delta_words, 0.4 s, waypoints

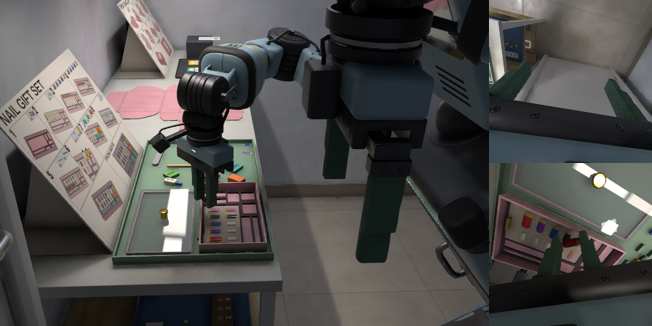R -68 475 767, -1 100 0, -67 -1 74, 27. L 91 203 326, 0 100 0, 5 0 -100, 110. Base. Camera 536, 1 46 89, 100 -2 0

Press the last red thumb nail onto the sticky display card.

R right 46 down 23 near 64 ccw 44 close 1 L right 0 B500500500
